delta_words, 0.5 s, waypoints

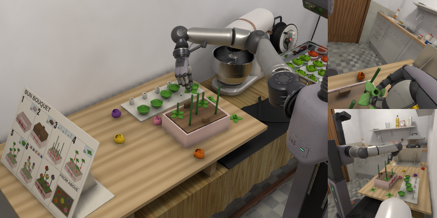R 118 840 1282, 35 93 -12, -33 0 -95, 6, tips 13 25 105, 13 50 106, 6 37 56, -8 34 51. Base. Camera 1167, 1 59 80, 100 -2 0

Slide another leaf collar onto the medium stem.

R right 30 down 15 away 12 cw 4 close 6t500505499i501495499m500501500r500500500 B500500500
